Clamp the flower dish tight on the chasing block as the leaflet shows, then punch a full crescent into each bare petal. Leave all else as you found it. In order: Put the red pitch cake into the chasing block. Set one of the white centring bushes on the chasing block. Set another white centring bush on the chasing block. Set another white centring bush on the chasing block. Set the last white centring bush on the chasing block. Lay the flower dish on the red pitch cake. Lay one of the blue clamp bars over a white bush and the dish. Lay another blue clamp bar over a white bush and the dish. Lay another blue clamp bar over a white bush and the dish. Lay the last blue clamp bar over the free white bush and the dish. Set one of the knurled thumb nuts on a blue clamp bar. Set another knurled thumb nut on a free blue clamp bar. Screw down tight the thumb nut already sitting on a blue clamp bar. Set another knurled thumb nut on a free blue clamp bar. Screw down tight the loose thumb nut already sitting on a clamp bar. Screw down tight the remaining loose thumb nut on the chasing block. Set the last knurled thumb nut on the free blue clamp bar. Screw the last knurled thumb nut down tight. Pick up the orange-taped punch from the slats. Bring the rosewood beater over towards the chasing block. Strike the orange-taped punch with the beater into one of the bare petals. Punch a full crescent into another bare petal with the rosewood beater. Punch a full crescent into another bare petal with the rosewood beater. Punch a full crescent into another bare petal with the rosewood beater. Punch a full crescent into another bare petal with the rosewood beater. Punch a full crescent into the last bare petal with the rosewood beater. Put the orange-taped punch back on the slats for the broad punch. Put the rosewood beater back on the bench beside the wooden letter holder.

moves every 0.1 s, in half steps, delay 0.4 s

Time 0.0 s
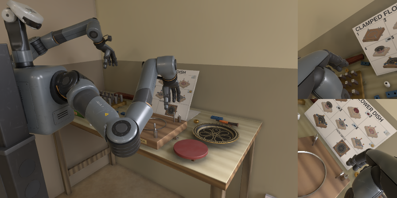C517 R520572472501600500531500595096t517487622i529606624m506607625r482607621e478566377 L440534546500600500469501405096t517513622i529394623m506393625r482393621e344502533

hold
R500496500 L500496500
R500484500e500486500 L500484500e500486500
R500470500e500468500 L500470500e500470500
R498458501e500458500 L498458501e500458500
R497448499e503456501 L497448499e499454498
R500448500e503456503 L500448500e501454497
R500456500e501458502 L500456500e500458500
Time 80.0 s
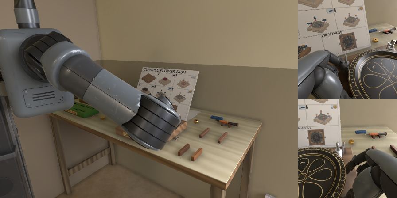C517 R514599466468582548587506548034t517512624i527580624m506544575r487540567e498539343 L483599509536582456428495431033t517487624i527420625m506456575r487460567e357556516

R504498492 L496498506
R504498492 L494498506i500499500
R506500492t499499500 L493500509t499500500
R507502491 L493502511t498501500
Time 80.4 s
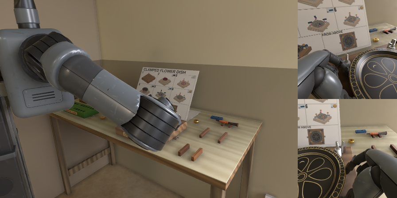C517 R514600465468582548587506549032t517513624i526579625m506544575r487540567e498540342 L483600509536582456428495431032t518487624i526421625m506456575r487460567e356556516

R507500491 L493502511
R507500491 L494500508
L495500504
hold
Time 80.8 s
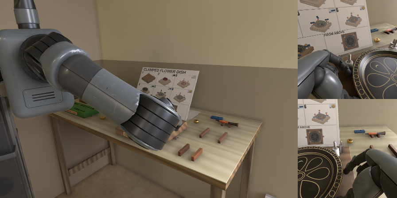C517 R515600463468582548587506549032t518513624i526580625m506544575r487540567e498539341 L482600511537582456428495431032t518487624i527420625m506456575r487460567e355555516

hold
R498494501 L502494499
R498472505 L500472500
R493448515497502499500 L500448500
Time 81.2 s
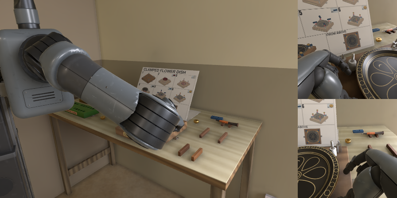C517 R516600462468582548587506549033t517513624i526580625m506544575r487540567e498538340 L480600512536582456428495431033t517488624i527420625m506456575r487460567e354554517

R481440543486504490500 L500424500
R469446570473504482500e543492587 L500414500e499460528
R461452588462504477500 L499424503e498462526
R457454596457506475500 L499444503e500472519
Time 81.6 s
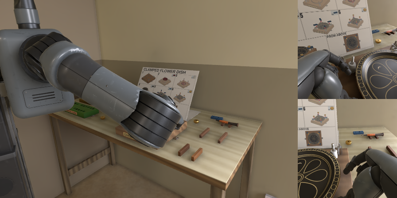C517 R516596463468582548587506548033t517513624i526580625m506544575r487540567e498537340 L480596512536582456428495431033t517488624i527420625m506456575r487460567e354553517

R455458596457508475500 L500472500e500486511
R456460592460506476500
R463468576467504480500
R473476556476504485500
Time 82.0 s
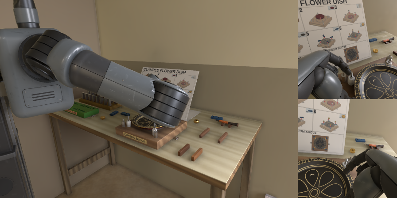C517 R510585477481593530590504544033t517513624i526580625m506544575r487540567e506534356 L480580512536582456428495431033t517488624i527420625m506456575r487460567e354546523

R487486528487502492500 L499498498
R496496508
hold
R501500497
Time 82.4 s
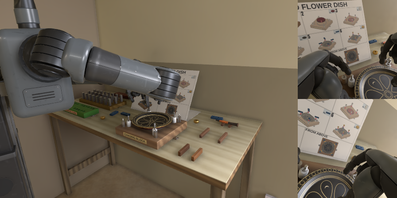C517 R501578494498600504592501540033t517513624i526580625m506544575r487540567e508531391 L480577513536582456428495431033t517488624i527420625m506456575r487460567e354544524

hold
Lt500503500i500496501m500500504
Lt500510501i501489502m500497520
Lt500517500i502479500m500476541
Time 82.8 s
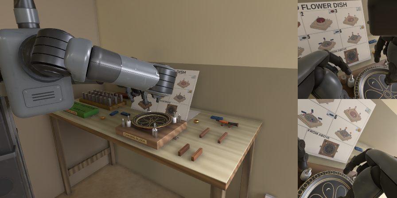C517 R501577496500600500592500539033t517513624i526580625m506544575r487540567e506530399 L480577512536582456428495431033t517488624i527420625m506456575r487460567e354544524

Lt500520498i502480498m500445543
L500500500t500515498i501488498m500447528
Lt500510498i501494498m500464508
Lt500504499m500483500
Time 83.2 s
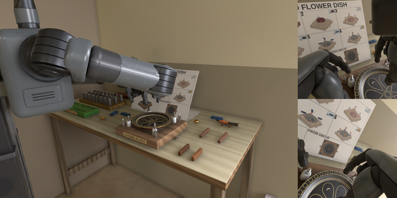C517 R501577496500600500592500539033t517513624i526580625m506544575r487540567e506530399 L480577512536582456428495431043t517494624i527412626m506456588r487460567e354544524

Lm500491499
Ri500501500 Lm500494500
Rt500497500i500504500m500500504
Rt500490501i501512501m500503520
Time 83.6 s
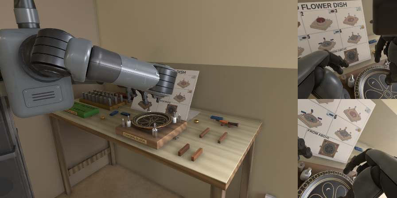C517 R501577496500600500592500539033t517513624i526580625m506544575r487540567e506530399 L480577512536582456428495431096t517512622i529395624m506400625r487460567e354544524

Rt500485500i502521499m500524541
Rt501483499i502520498m500555543
Rt500484497i501512498m500553528
Ri501505499m500536509
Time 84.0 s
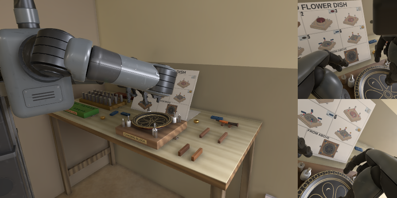C517 R501577496500600500592500539035t517511624i527582626m506544578r487540567e506530399 L480577512536582456428495431096t517513622i529394623m506393625r487460567e354544524

Ri500503499m500517500
Rm500509499
hold
Rt500499500 B500500501
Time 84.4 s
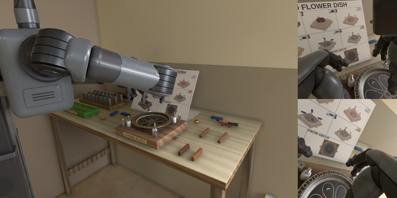C517 R501577496500600500592500539091t517492623i529604624m506595625r487540567e506530399 L480577512536582456428495431096t517513622i529394623m506393625r487460567e354544524

Rm500501500 B502500509
B505500523
R499500503 B509500539
L499502504 B511501553
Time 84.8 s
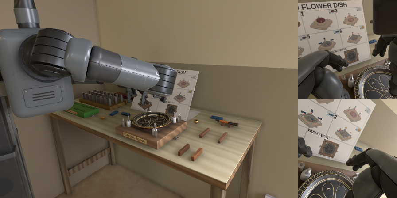C517 R501577496500600500592500539096t517488622i529605624m506606624r487540567e506530399 L480577512536582456428495431096t517513622i529394623m506393625r487460567e354544524

L498502505 B513501562
R499500503 B515501569
B516501571
R498500501 B516501573
